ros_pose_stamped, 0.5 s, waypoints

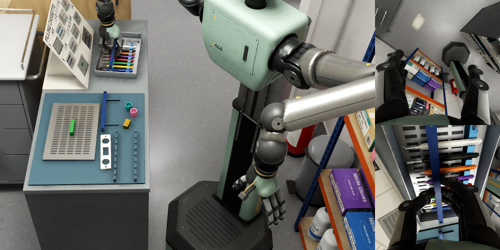R 124 -683 58, -7 8 -99, -71 69 10, 8, tips 0 -13 145, 23 13 146, 0 13 147, -23 13 146. L 422 397 351, 0 0 -100, 0 -100 0, 126, tips 0 76 145, 23 -74 147, 0 -74 147, -23 -74 147. Base. Camera 1143 795 1487, -50 -47 -73, -74 67 6
right_pose: {position: {x: 0.1239, y: -0.6826, z: 0.0581}, orientation: {x: 0.388, y: -0.920, z: -0.049, w: 0.019}}
right_gripper: {position: 0.0081}
right_thumb: {thumb_x: 0.0000, thumb_y: -0.0128, thumb_z: 0.1445}
right_index: {index_x: 0.0230, index_y: 0.0128, index_z: 0.1462}
right_middle: {middle_x: 0.0000, middle_y: 0.0130, middle_z: 0.1465}
right_ring: {ring_x: -0.0230, ring_y: 0.0133, ring_z: 0.1463}
left_pose: {position: {x: 0.4215, y: 0.3973, z: 0.3509}, orientation: {x: 1.000, y: 0.000, z: -0.001, w: 0.000}}
left_gripper: {position: 0.1261}
left_thumb: {thumb_x: 0.0000, thumb_y: 0.0757, thumb_z: 0.1449}
left_index: {index_x: 0.0230, index_y: -0.0741, index_z: 0.1465}
left_middle: {middle_x: 0.0000, middle_y: -0.0741, middle_z: 0.1465}
left_ring: {ring_x: -0.0230, ring_y: -0.0741, ring_z: 0.1465}
base: {forward: 0.0000, left: 0.0000, turn_left: 0.000}

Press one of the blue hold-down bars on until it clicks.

right_pose: {position: {x: 0.1233, y: -0.6822, z: 0.0406}, orientation: {x: 0.386, y: -0.921, z: -0.053, w: 0.020}}
right_gripper: {position: 0.0000}
right_thumb: {thumb_x: 0.0000, thumb_y: 0.0095, thumb_z: 0.1330}
right_index: {index_x: 0.0230, index_y: 0.0011, index_z: 0.1417}
right_middle: {middle_x: 0.0000, middle_y: 0.0002, middle_z: 0.1417}
right_ring: {ring_x: -0.0230, ring_y: 0.0018, ring_z: 0.1418}
left_pose: {position: {x: 0.4216, y: 0.3970, z: 0.3509}, orientation: {x: 1.000, y: 0.000, z: 0.000, w: 0.000}}
